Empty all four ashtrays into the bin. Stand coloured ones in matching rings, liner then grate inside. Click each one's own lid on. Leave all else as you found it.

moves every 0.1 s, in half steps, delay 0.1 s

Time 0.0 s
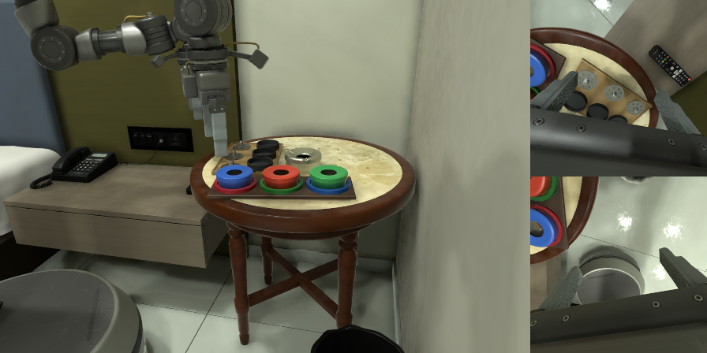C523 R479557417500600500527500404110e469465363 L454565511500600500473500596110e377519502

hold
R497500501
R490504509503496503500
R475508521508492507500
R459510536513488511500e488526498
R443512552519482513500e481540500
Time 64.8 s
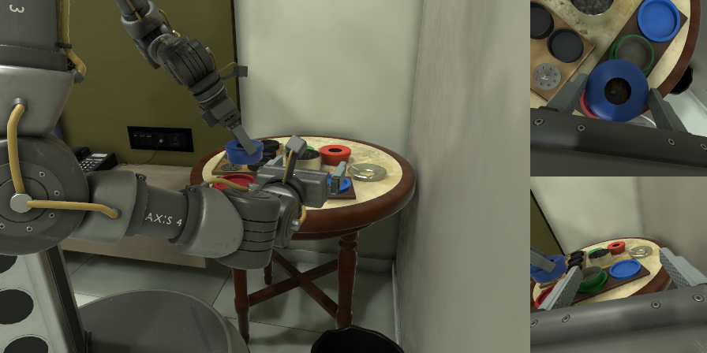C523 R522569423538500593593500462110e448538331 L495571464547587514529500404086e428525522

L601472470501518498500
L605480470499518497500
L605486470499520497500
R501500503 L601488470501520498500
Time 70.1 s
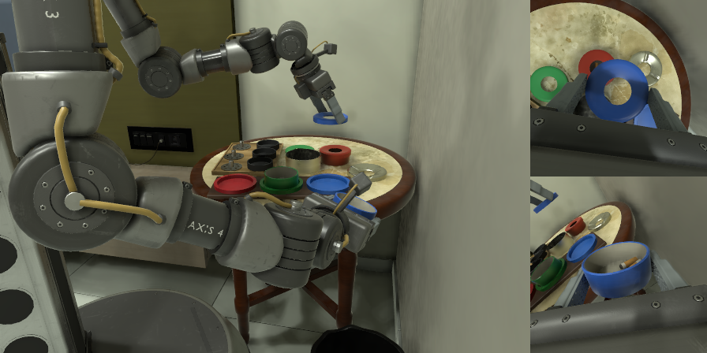C523 R541596411547531582577530444079e460540336 L544569501546587518536500407086e443532494

R504606471491514525500 L516536597500482500500
R502602481492514523500 L515536594500480500500
R500594489493512521500 L515538594500480500500
R501570494495510515500 L515536590501482498500
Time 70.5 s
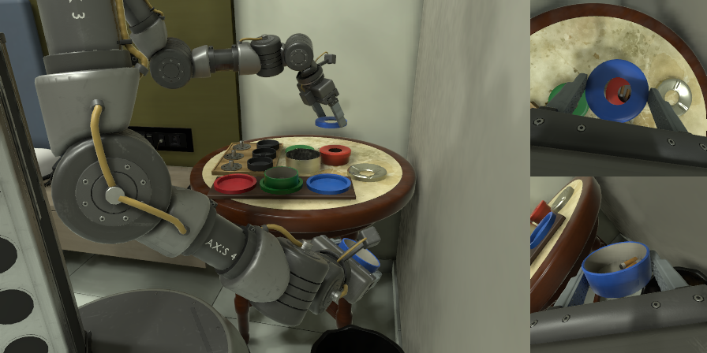C523 R542617406549543576565539435079e469540341 L548577521543587524549500413086e448528501

R499544497498508510500 L513530580501484498500
R498522499498504505500 L508520556500488500500
L504512535500492500500
L503504517
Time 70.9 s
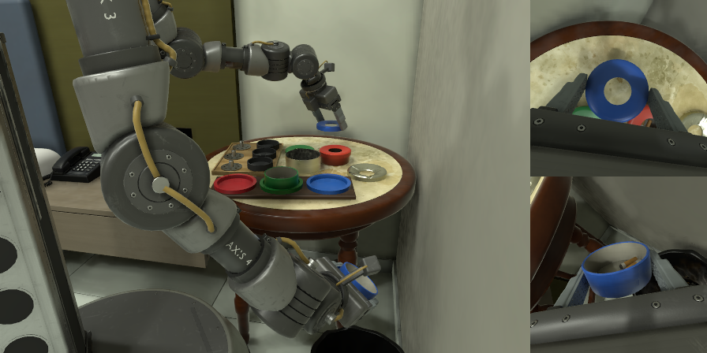C523 R542626405549548572559542432079e473540344 L550583536541587528557500418086e453524505

R500498500 L501500507
hold
hold
R500500500512512516500 L500512500e503502493
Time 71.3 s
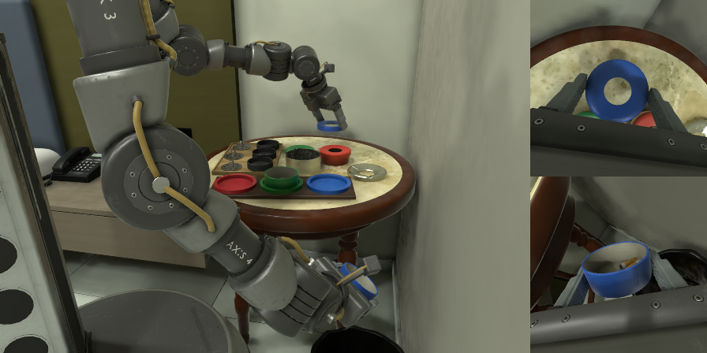C523 R542626405549548572560542432079e473540344 L550583537541587529558500419086e453523505

R500500500525524537500 L500528500
R500500500541540560500 L499542497
R501498498552550575500 L499548497
R500498500558556582500 L498548499
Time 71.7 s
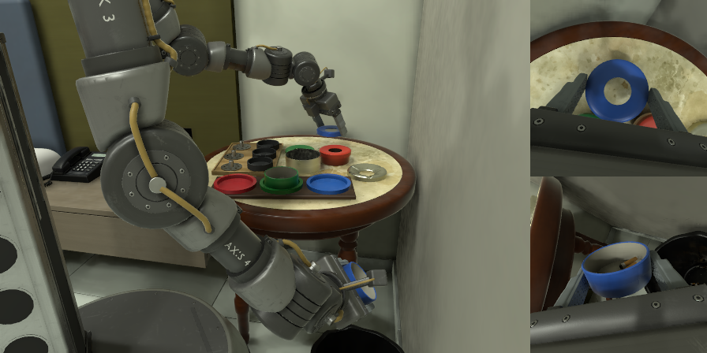C523 R542626405549548572527571435079e473541348 L550590537540587529558500419086e455523504

R500500500559556585500 L500542500
R499500502559556585500 L500532500
R500498500559556585500 L500524500502500501500
R500498500558558587500 L498518499
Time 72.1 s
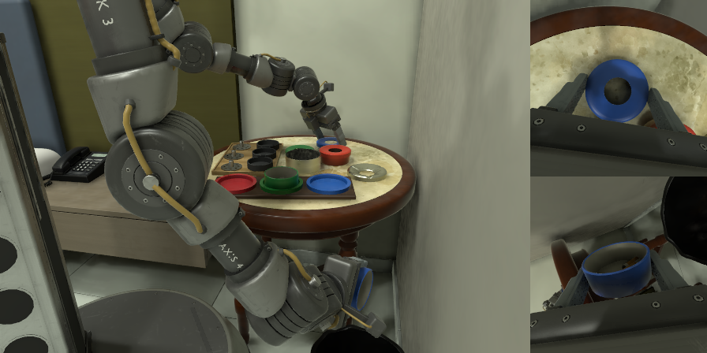C523 R542626405549548573455586474079e474540353 L550598537540587529558500419086e459521503

R500498500557556584500 L500510500500500500510
R500500500549548572500 L501504498
R500500500538536556500
R499500502521520531500
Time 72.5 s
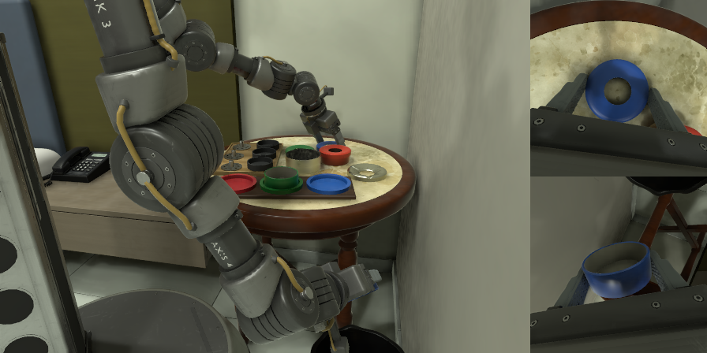C523 R542626405549548573416547526079e476540356 L550600537540587529558500419095e459521502

R500500500
hold
R501500498497498497500 L499498502
R500500500487488479500 L500488500
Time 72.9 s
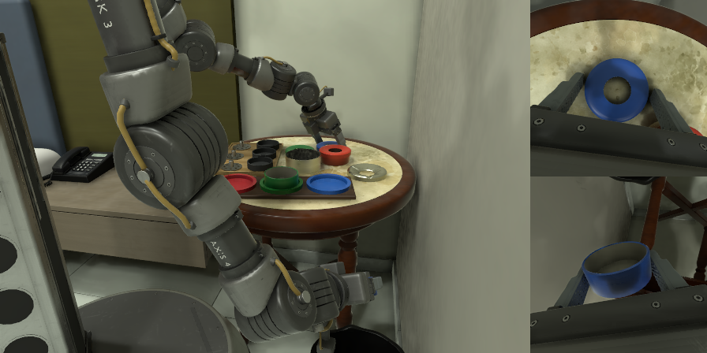C523 R542626405549548573414538533079e476540357 L550600537540587529558500419096e459521502

R500500500472474459500 L500472500
R499500497459460440500 L501448498500502500500
R500498500450450425500 L499428497e469516506
R500498500444444418500 L497414488500504500500e467520501
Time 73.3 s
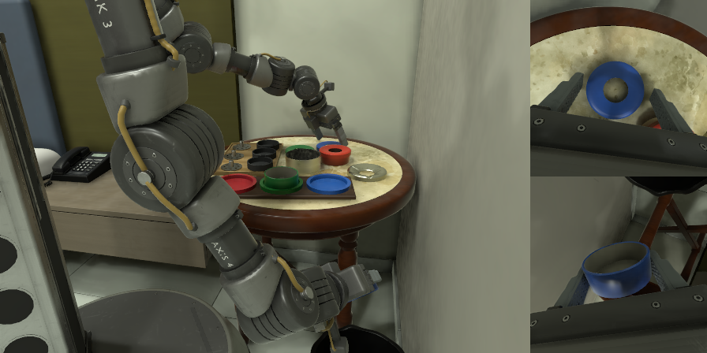C523 R542626405549548572428569504079e475540354 L550592537540587529558500418096e455523504

R500496500445444417500 L496412470500506500500e470518493
R500484500447446417500 L492418448500510500500
R500468500451448417500 L488432429500514500500
R498442505458450418500 L485450415500518500500
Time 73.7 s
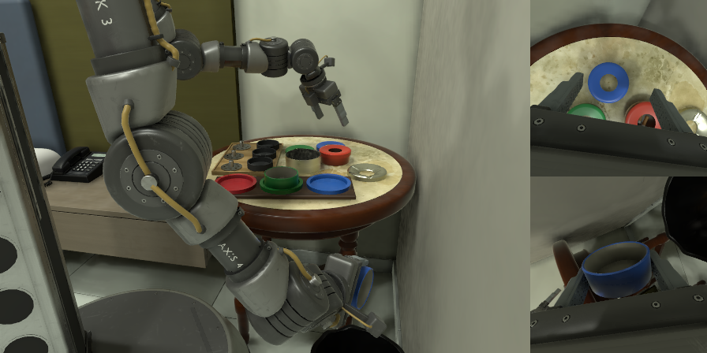C523 R542624405549547573487587453079e471541349 L549575529542587526553500415096e448527502

R499418508461450415500 L485462406500518500500
R498400514464450412500 L484470403499518502500
R497392523468452409500e459496460 L484472403499520502500
R496392533471458413500e467496470 L486472404500520500500
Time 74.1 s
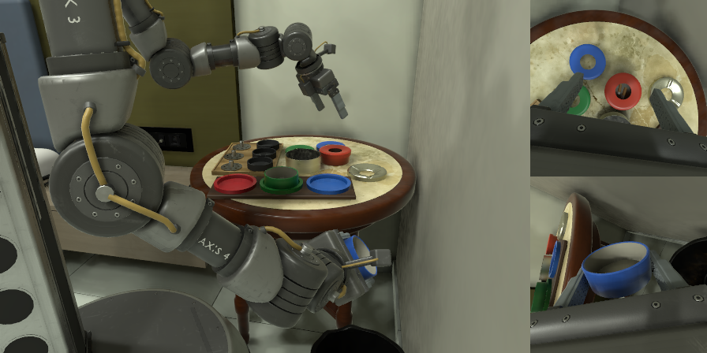C523 R542606407548538579555557439079e460540340 L545567510545587521541500409096e444531495

R495396546476464420500e477496477 L485472401498518499500
R494402558485474434500e487498490 L485472401498518499500
R490412568496480450500e491500505 L483472401500520500500
R489424578506486467500 L482476402500520500500
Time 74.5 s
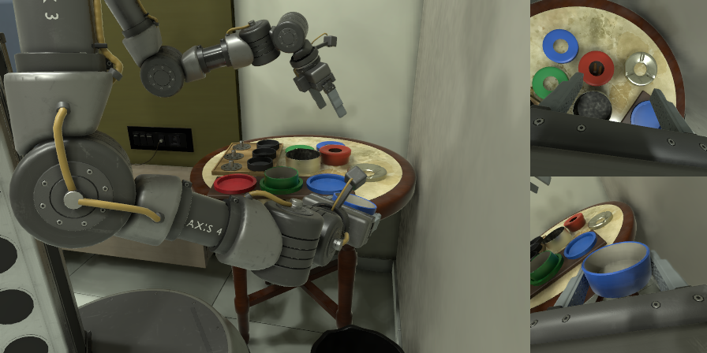C523 R540585418546525585587509451079e456540338 L542561489548587514528500404096e442534487

R490436587512490479500 L482480402499520502500
R488450597516492488500 L484484403499520502500
R485462603517492492500 L485490401500520500500
R487474599516494494500 L484496408500518500500
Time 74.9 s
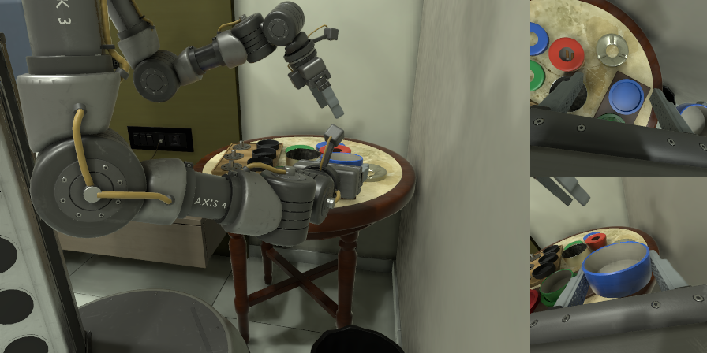C523 R538573437542511590591500458079e458541348 L538557469549587507514500401096e441535481

R488484591514494493500 L486496417498516499500
R491492566511494496500 L489498441498512499500
R494496543507496499500 L494500460500508500500
R497498521503498499500 L497500481
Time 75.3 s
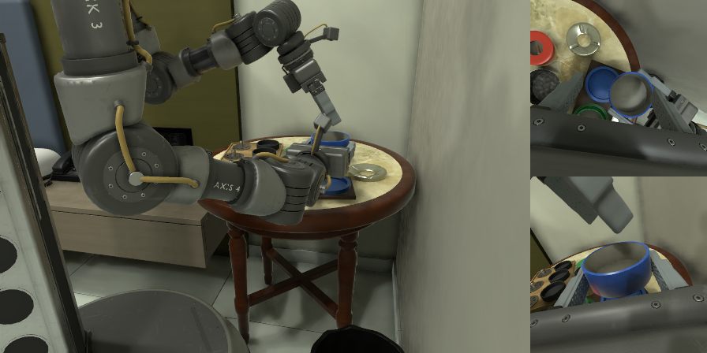C523 R536570454538501592592500462079e463541357 L536556453550587502504500400096e441536478

hold
hold
hold
L499512502
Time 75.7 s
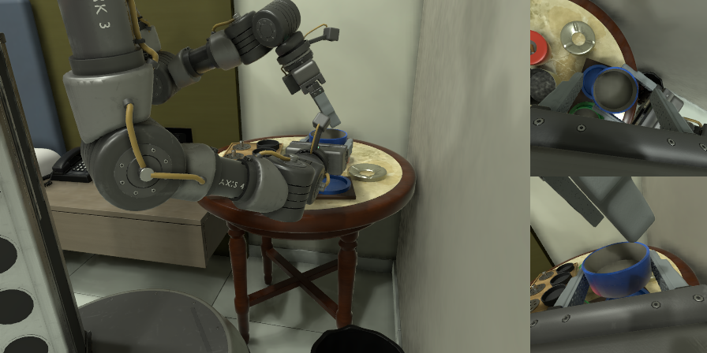C523 R535570455538500593593500462079e463541358 L535556452550587502503500400096e441536478

L499524502
L499534502
L500536500
L500534500
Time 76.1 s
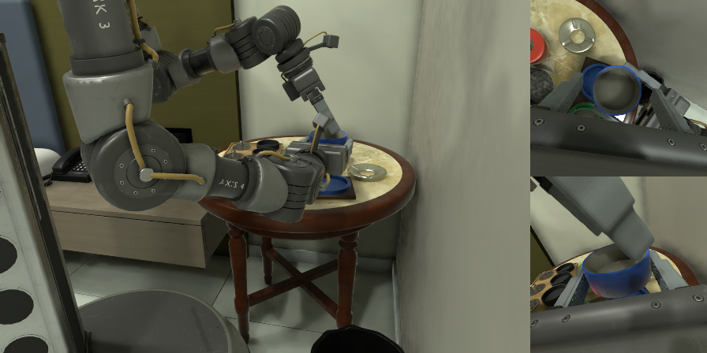C523 R535570455538500593593500462079e463541358 L535561452550587502503500400096e441535482

L500528500
L500520500e493502501
L500512500e493502497
Le497502497
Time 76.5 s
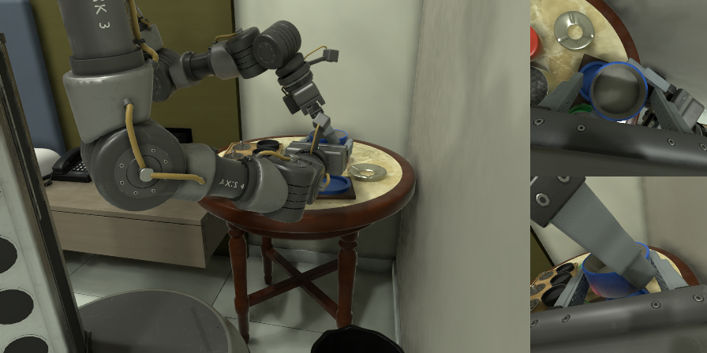C523 R535570455538500593593500462079e463541358 L535567452550587502503500400096e440535484

hold
hold
L500500500500500500460
L498500499500500500460
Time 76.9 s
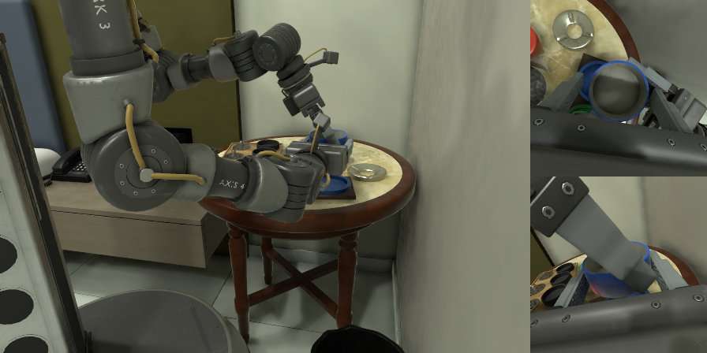C523 R535570455538500593593500462079e463541358 L535567452550587502503500400096e440535484

L498500499500500500460
L500500500500500500460
L500500500500500500490
L500500500500500500490
R500500500500500500531 L500500500500500500490
hold
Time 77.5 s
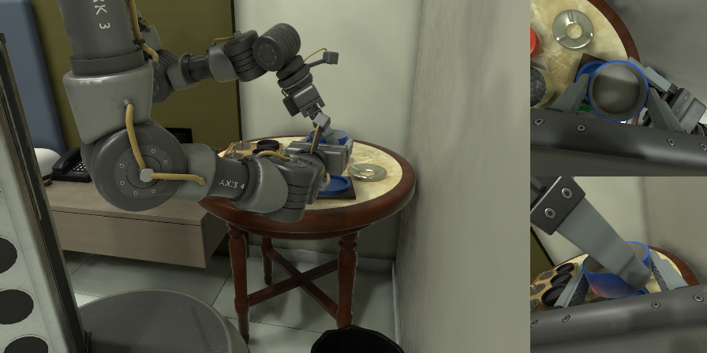C523 R535570455538500593593500462079e463541358 L535567452550587502503500400079e440536484

hold
hold
hold
hold
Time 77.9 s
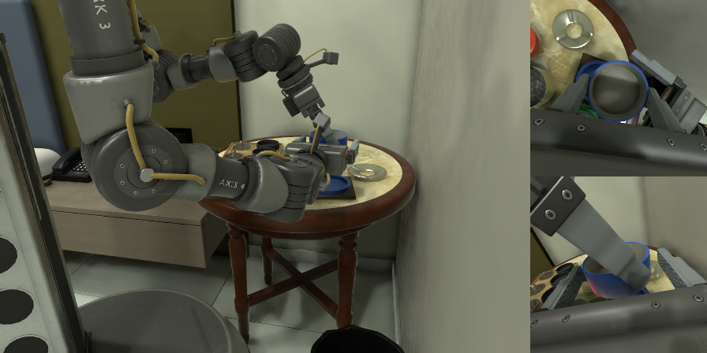C523 R535570455538500593593500462110e463541358 L535567452550587502503500400079e440536484

R499500497
R494500489
R489500475
R480498452
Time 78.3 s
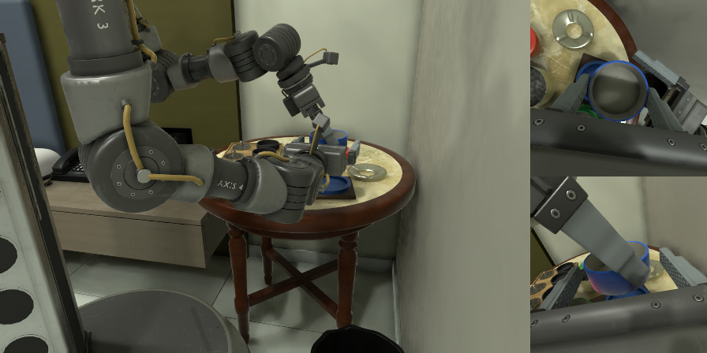C523 R534570453538500593593500462110e462541356 L535567452550587502503500400079e440536484

R472500431 L499500502
R466500415 L500510509500498500500
R462500409e450492436 L505522519500496500500
R462500413 L507540534500492500500
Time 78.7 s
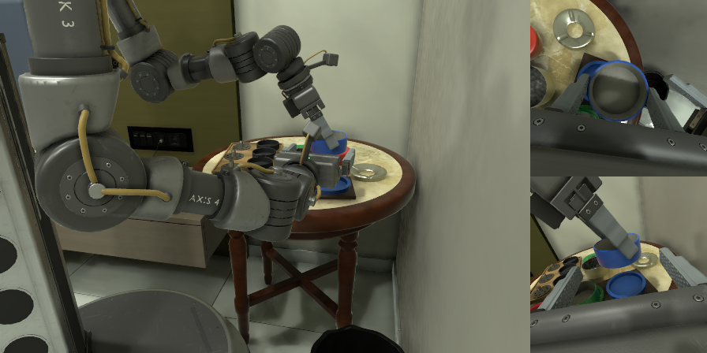C523 R527570436538501593593500462110e453541343 L536570454549587502505500400079e440535485

R467500422 L509552543500490500500
R477498444 L509546539500492500500
R486500463 L508532527500494500500
R495500482 L503514512
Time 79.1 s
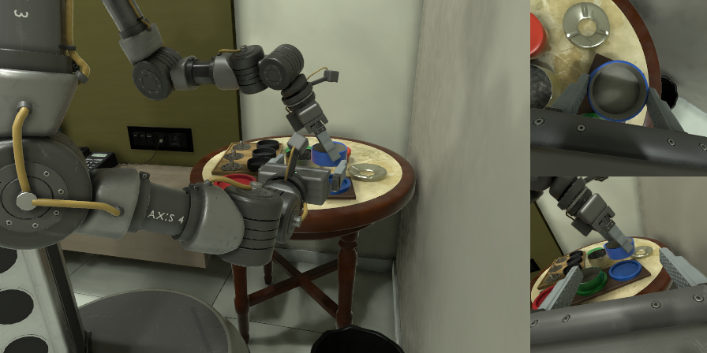C523 R522569424538500593593500462110e447538334 L538579461549587505510500401079e440534490

R498500495 L500504504
hold
hold
hold
L500510500
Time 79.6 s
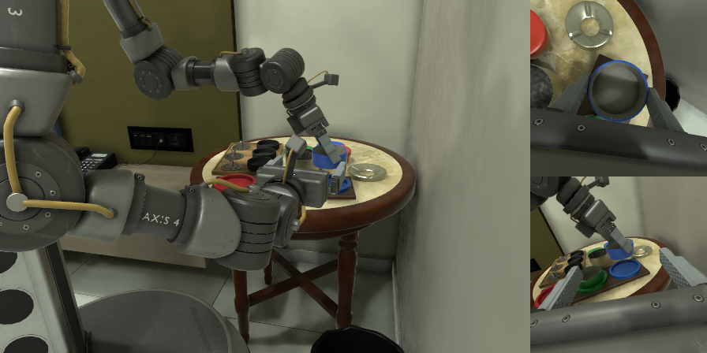C523 R522569423538500593593500462110e446538333 L538580462549587506511500401079e440534490

R500500500 L498522499
L497534501
L500540500
L500538500
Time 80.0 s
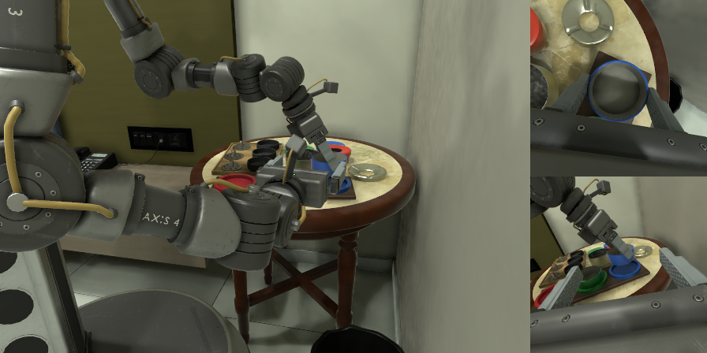C523 R522570423538500593593500462110e446538333 L538586462549587506511500401079e440534491

L500532500
L498526499
L498520499
L500514500
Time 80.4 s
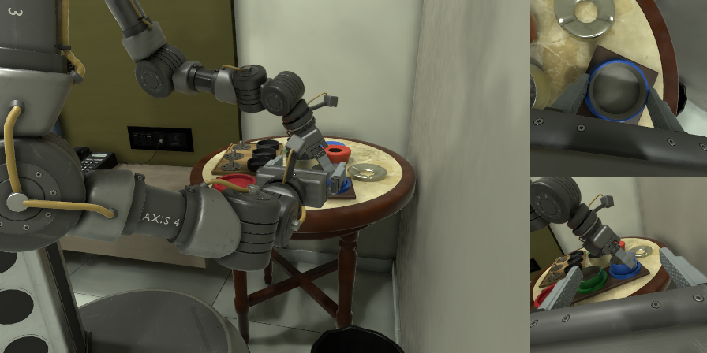C523 R522570423538500593593500462110e446538333 L538592462549587506511500401079e441534491

L500508500500500500511
hold
L498500499
hold
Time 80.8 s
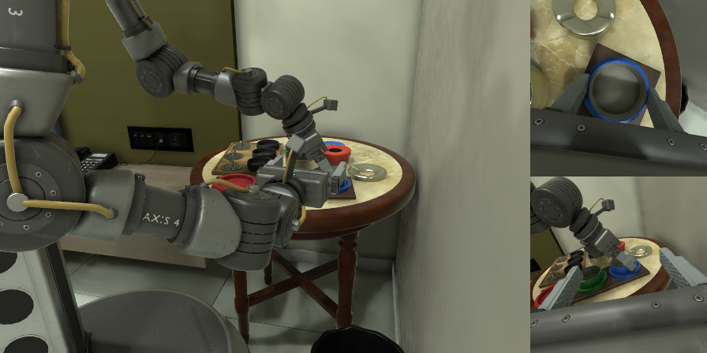C523 R522570423538500593593500462110e446538333 L538593462549587506511500401090e441534491

L500500500
L500488500
L502470501
L501446507500498500500
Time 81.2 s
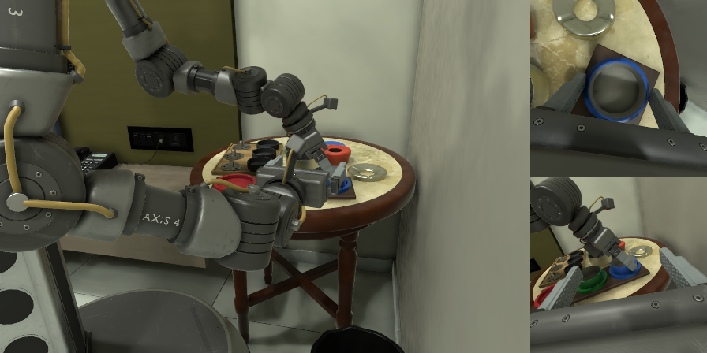C523 R522570423538500593593500462110e446538333 L538592462549587506511500401090e441534491

L505432519500494500510
L511444553500488500500
L521468586500482500500
L525492603500480500500e503494512
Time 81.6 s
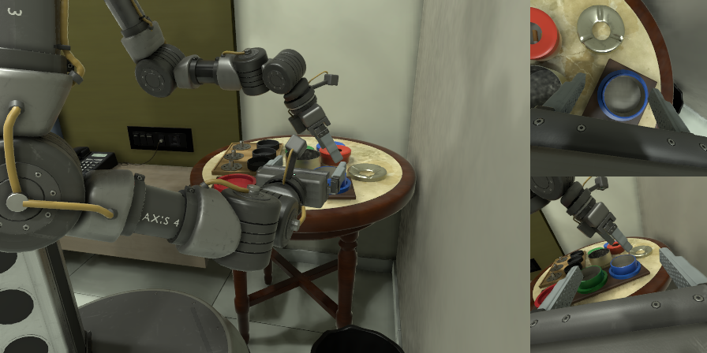C523 R522570423538500593593500462110e446538333 L540580472549587509519500402100e441533493

L527504608500478500500
L524510605500478500500
L526510605500480500500
L524508598500480500500
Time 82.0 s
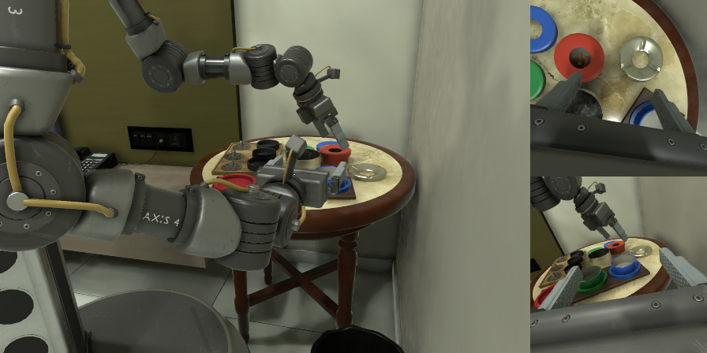C523 R522570423538500593593500462110e447538333 L545581492547587516532500405100e442532496

L521508586501482498500
L514504563501486498500
L507502543500492500500
L504500521500496500500e505498498
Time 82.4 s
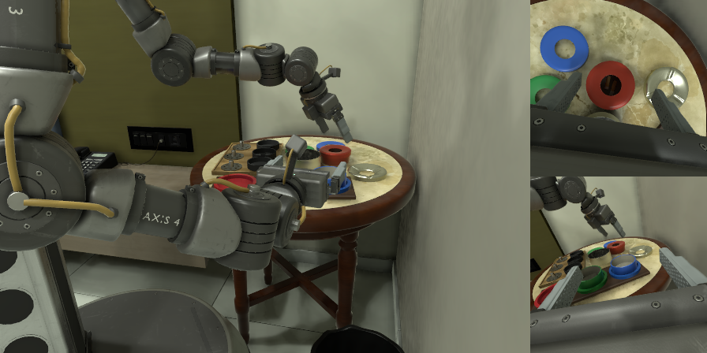C523 R522570423538500593593500462110e447538333 L549582509545587521543499410100e447528501

hold
hold
hold
L500512500
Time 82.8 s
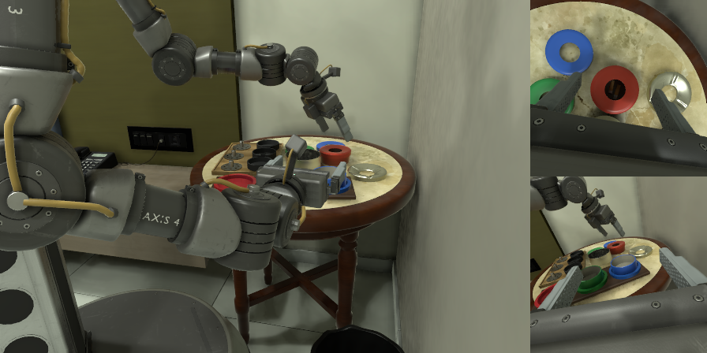C523 R522570423538500593593500462110e447538333 L549582509545587521543500410100e447528501

L500524500
L500534500
L500540500
L500538500
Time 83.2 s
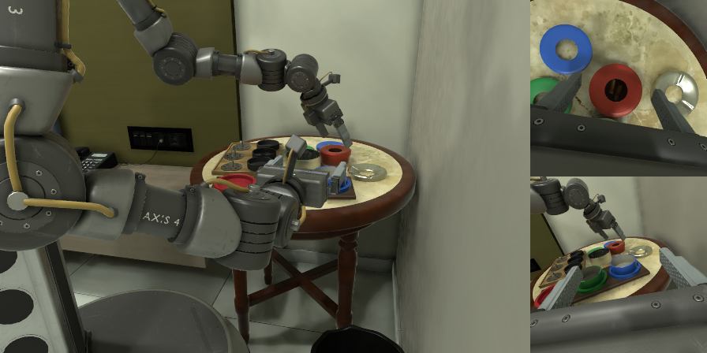C523 R522570423538500593593500462110e447538333 L549589510545587521543500410100e448528501

L500530500
L500520500
L501512498
hold
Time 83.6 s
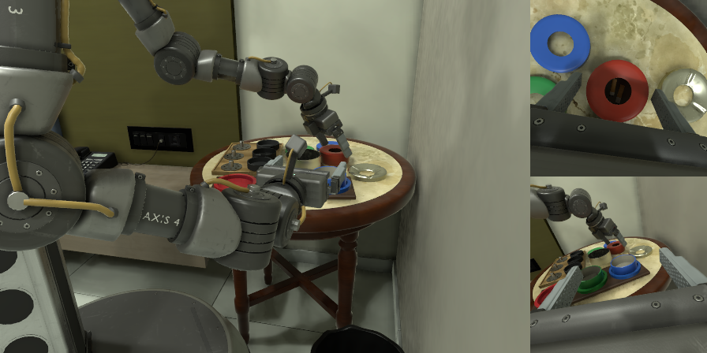C523 R522570423538500593593500462110e447538333 L549594510545587521543500410100e449527500

hold
hold
L500500500502500501460
L500500500502500501460
L500500500500500500460
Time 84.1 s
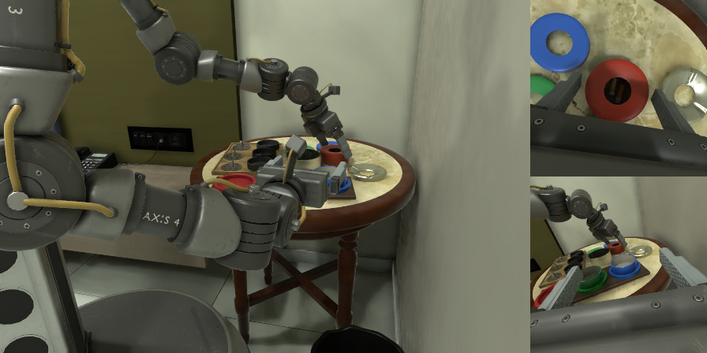C523 R522570423538500593593500462110e447538333 L549594509544587522543500410086e449527500

L500500500500500500460
L500500500500500500490
L500500500500500500490
L500492500500500500490
L500478500
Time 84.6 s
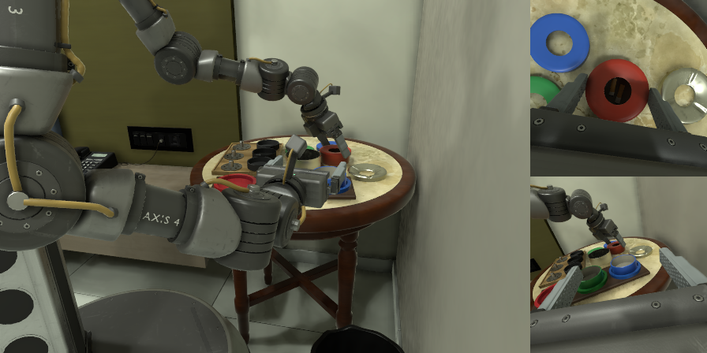C523 R522570423538500593593500462110e447538333 L549594509544587522543501410085e449527500

L499452497
L497428492500502500500e484508502
L494414473500506500500
L487416446500512500500
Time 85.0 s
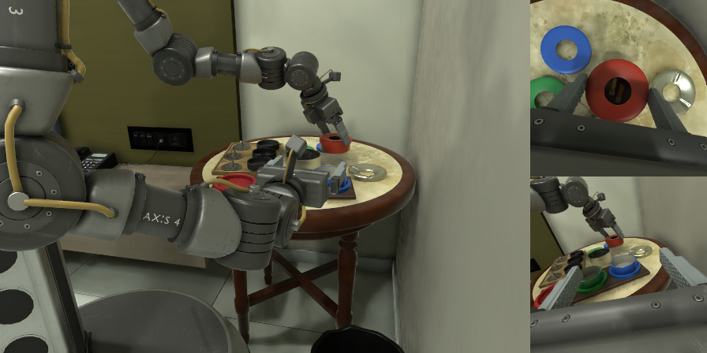C523 R522570423538500593593500462110e447538333 L548581507545587521542500409085e447529500

L482428422500516500500
L477446404500520500500
L475464393500522500500
L475478388500524500500
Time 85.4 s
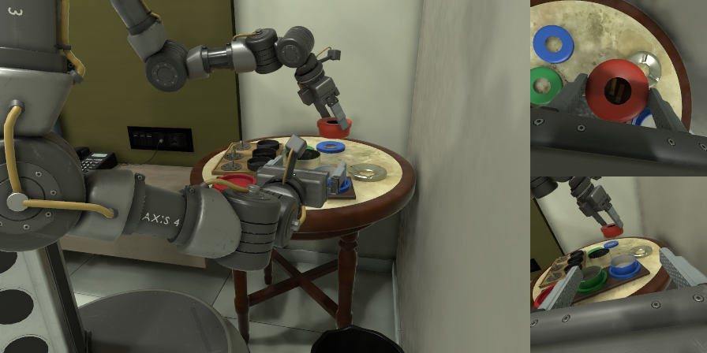C523 R522570423538500593593500462110e447538333 L544569489548587515529501404085e443532494

L476486387498524499500
L473490388497524501500
R502500505 L474490390499522502500
R506500516 L475490397500520500500
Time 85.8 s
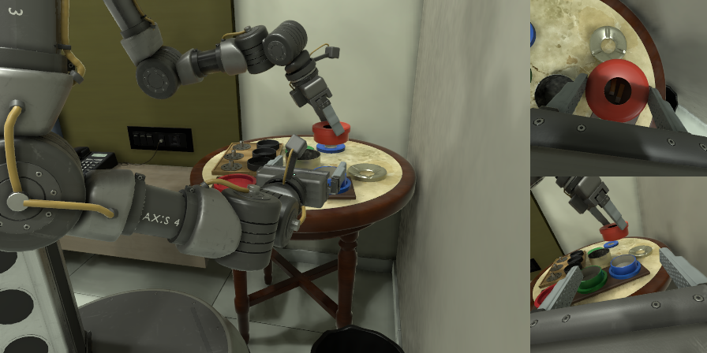C523 R522570423538500593593500462110e447538334 L538566465549587506513500401085e441534487

R515500535 L482494418500518500500
R524500559 L486496443500512500500
R532500575 L492498468500508500500
R533500583 L497498488
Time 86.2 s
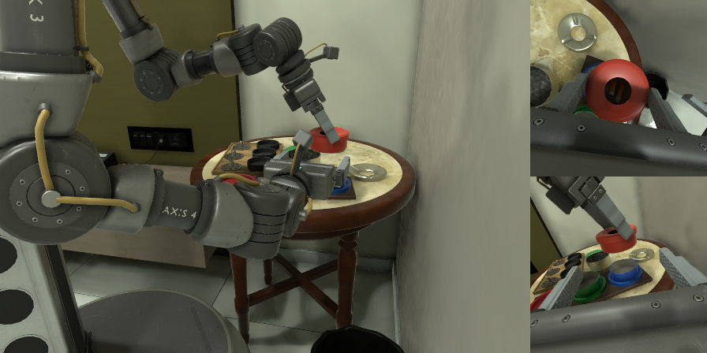C523 R527570434538500593593500462110e452540342 L535565452550587502503501400085e442535485

R533500583
R529498574
R524500559
R518500547
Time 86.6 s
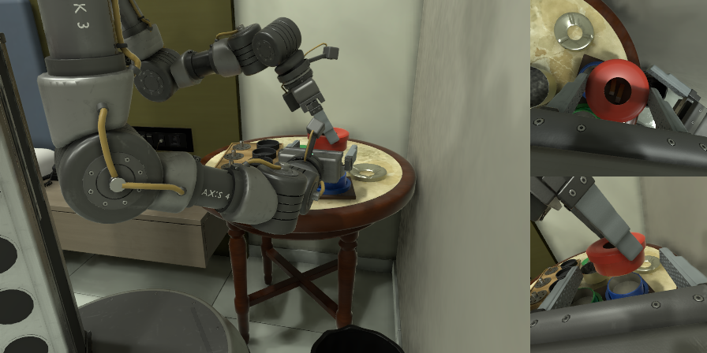C523 R533570450538500593593500462110e460541353 L535565452550587502503500400085e441535484

R515498535
R510498522
R505500513
hold
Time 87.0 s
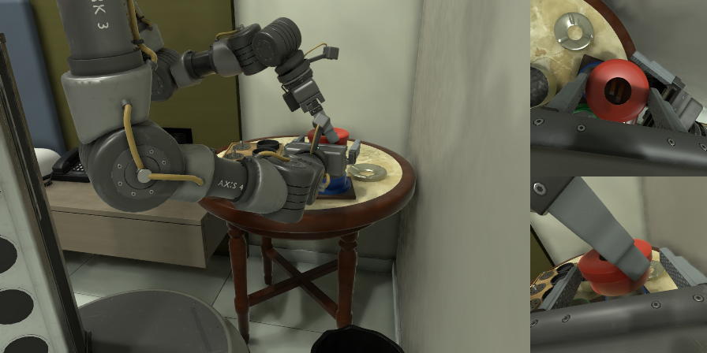C523 R535570455538500593593500462110e463541358 L535565452550587502503500400085e441535484

hold
R498500499500500500460
R498500499500500500460
R500500500500500500460
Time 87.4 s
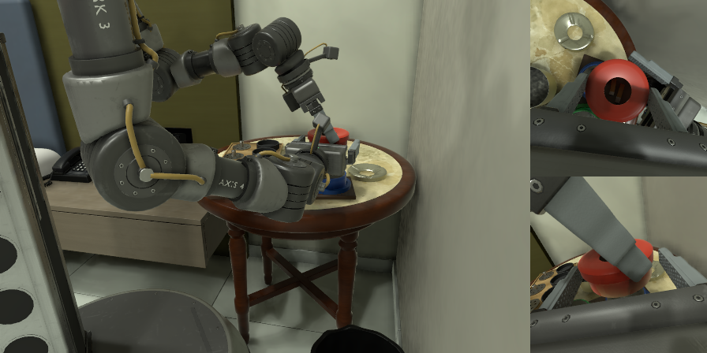C523 R535570455538500593593500462093e463541358 L535565452550587502503500400085e441535484

R500500500500500500460
R500500500500500500460
R500500500500500500490
R500498500500500500490
R500498500500500500490
hold
hold
R500500500
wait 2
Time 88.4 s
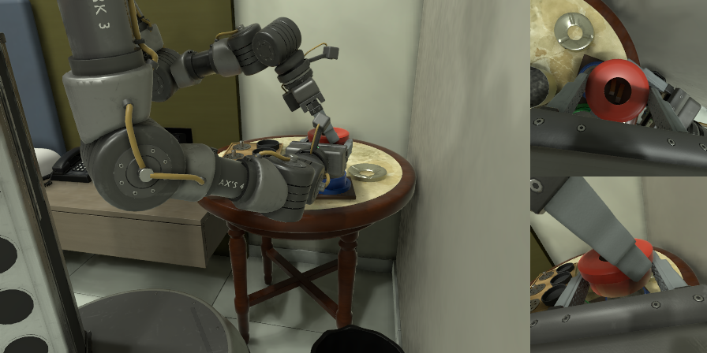C523 R535570455538500593593500462078e463541358 L535565452550587502503500400085e442535484

L500496500
L500492500
L500484500
L498476499
L498470499
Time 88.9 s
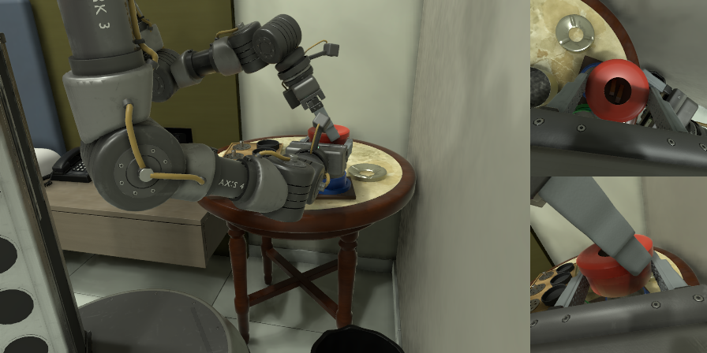C523 R535570455538500593593500462078e463541358 L535563452550587502502500400085e442535483

R499498497 L500468500500498500500
R502500486499502502500 L501476512500496500500
R505502469497504507500 L507488525500494500500
R507506444496504514500 L511496549500490500500
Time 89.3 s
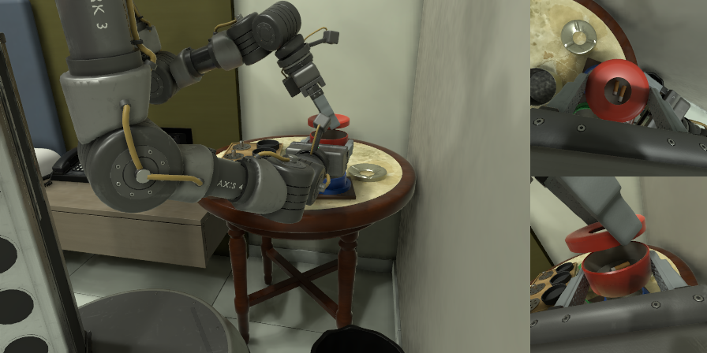C523 R536570452539502592592502461078e462541356 L536557454550587503505500400085e442535478

R510510419495506517500 L516500568500486500500
R512520403493508521500e472498448 L520512583500482500500
R515530397491510525500e476496450 L521526590500480500500
R513544401491510525500e486496452 L520538592500482500500e497494547
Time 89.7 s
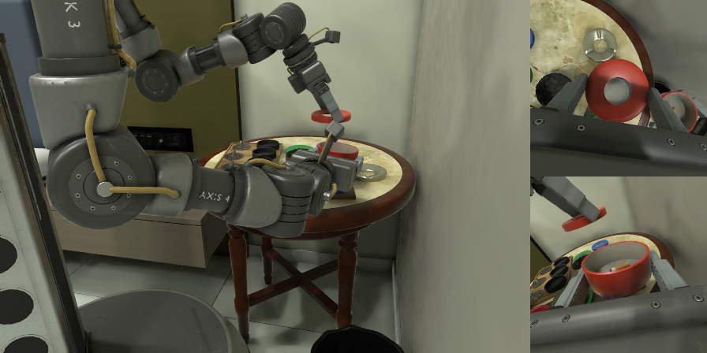C523 R538574433543513589589513456078e457541346 L540560470549587508517500401085e442534484

R513556407491510525500 L521546590500482500500e497492547
R511570415491512525500 L519552585500482500500e501490548
R510582423491512525500 L519552585501482498500e504486550
R508592438491514525500 L519552585501482498500e507486543
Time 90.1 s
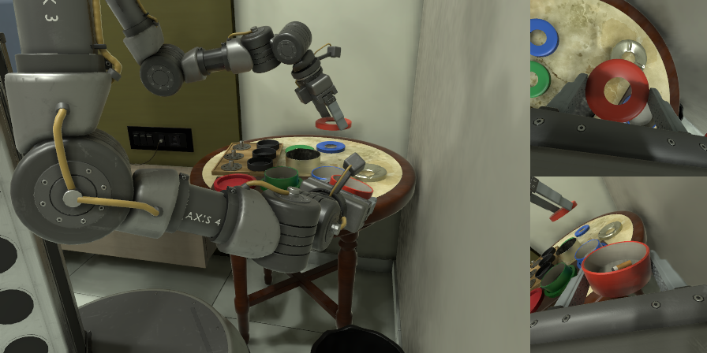C523 R540588415546526585581526448078e457540338 L544570489547587514529500404085e443532493

R508598451493514525500 L519554585500482500500e511484533
R505606463493514525500 L518548578500484500500e517486527
R505608469491514525500 L513542569500486500500e516486523
R502604481492514523500 L509530548500490500500e513490515
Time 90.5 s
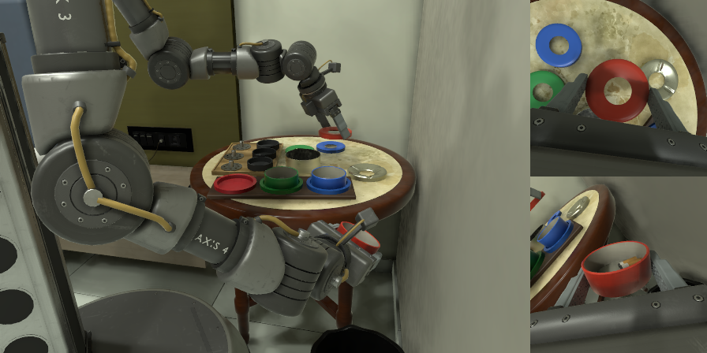C523 R542610407549539578570537438078e463540339 L548581505545587520540500409085e446529499

R500592489493514521500 L506520531500492500500e509492509
R500568496495510515500 L502508514e505496504
R500546496496506509500 Le502498501
R499522497498502505500
